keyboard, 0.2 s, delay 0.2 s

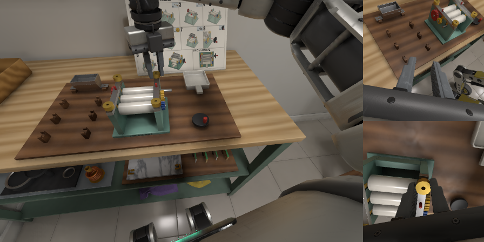R -78 231 386, 0 100 -1, 90 0 44, 22. L -414 126 117, 46 64 62, 81 0 -59, 26. Base. Head -19 50. Camera 1166, 0 77 64, 100 0 0

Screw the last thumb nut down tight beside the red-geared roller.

R> e24 x22
